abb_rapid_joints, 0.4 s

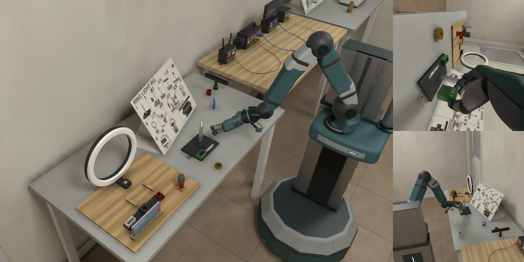R joints 54 27 133 -46 -63, 363 -456 93, -7 -81 -58, 98 -15 9, 26, tips 15 26 124, 21 67 125, 5 66 125. Torso joints 519. Base. Camera 1453 189 1148, -62 -43 -65, -59 80 3
MoveAbsJ [54.0,27.4,132.5,-45.5,-62.6], vmax, fine, tool0;
g_MoveTo 25.7;
Set_thumb [15.0,25.7,124.0];
Set_index [20.9,67.1,125.4];
Set_middle [4.6,65.7,124.8];
Set_torso [519.1];
Set_base [0.0,0.0,0.0];

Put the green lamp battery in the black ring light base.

MoveAbsJ [46.2,32.7,125.5,-46.5,-63.0], vmax, fine, tool0;
g_MoveTo 10.8;
Set_thumb [16.5,39.7,120.8];
Set_index [20.2,55.1,122.2];
Set_middle [4.8,63.6,124.2];
